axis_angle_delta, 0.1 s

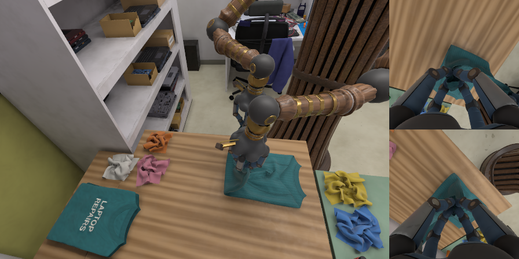R 577 -139 1035, 9 -10 -99, -46 88 -13, 5, tips 0 -10 179, 11 5 180, -2 15 176, -15 -1 172. L 764 -36 1036, 7 -13 -99, 17 -98 14, 5, tips 0 10 179, 14 -3 180, -1 -15 175, -16 -1 179. Base. Camera 1136 153 1699, -44 -50 -74, -66 74 -11

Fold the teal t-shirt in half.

right position: -1.1 1.7 -1.3; rotation: -0.76 -0.65 0.00 4.3; gripper: 0.0; thumb: 0.0 2.1 -1.3; index: -3.3 -0.5 -2.3; middle: 0.2 -2.2 -1.5; ring: 1.4 0.1 -0.9
left position: -1.0 1.8 -1.3; rotation: -0.87 -0.50 0.00 4.2; gripper: 0.0; thumb: 0.0 -2.1 -1.3; index: -3.3 0.3 -2.3; middle: 0.1 2.1 -1.4; ring: 3.1 0.2 -2.0
base: 0.0 0.0 0.0
